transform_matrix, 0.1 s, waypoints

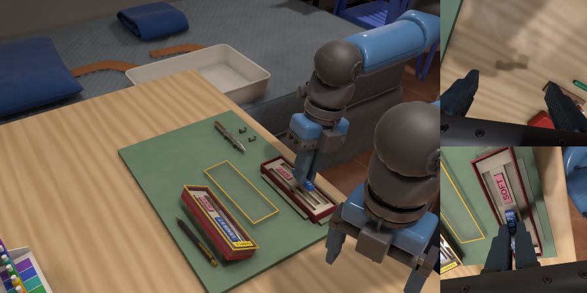R 355 -269 66, 19 -5 -98, -86 47 -20, 11. L 526 -75 121, 0 0 -100, 0 100 0, 94. Camera 896 -12 597, -59 -51 -62, -64 77 -3
right matrix: -0.467 -0.863 0.193 0.355 -0.883 0.466 -0.054 -0.269 -0.044 -0.196 -0.980 0.066; gripper: 0.011
left matrix: -1.000 0.000 0.000 0.526 0.000 1.000 0.001 -0.075 0.000 0.001 -1.000 0.121; gripper: 0.094

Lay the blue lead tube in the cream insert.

right matrix: -0.347 -0.912 0.217 0.362 -0.936 0.351 -0.023 -0.253 -0.055 -0.211 -0.976 0.058; gripper: 0.009
left matrix: -1.000 0.000 0.000 0.526 0.000 1.000 0.000 -0.075 0.000 0.000 -1.000 0.121
